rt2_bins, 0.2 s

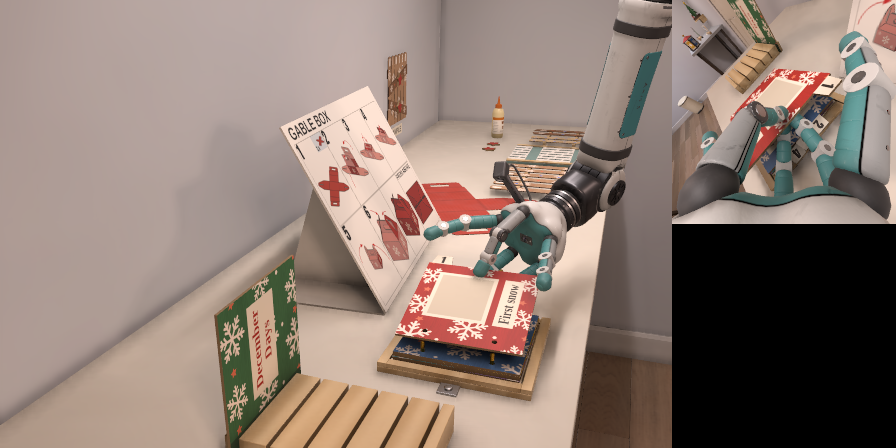R 583 -104 875, 57 75 -33, -12 -33 -94, 0, tips 0 -5 144, 89 -29 145, 6 7 147, -5 7 147, -100 -33 140. Camera 519 776 1244, 28 -90 -32, -96 -29 -2

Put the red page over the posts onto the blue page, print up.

0 128 132 125 128 128 128 216 128 128 128 128 128 128 128 128 128 128 128 128 128 128 128
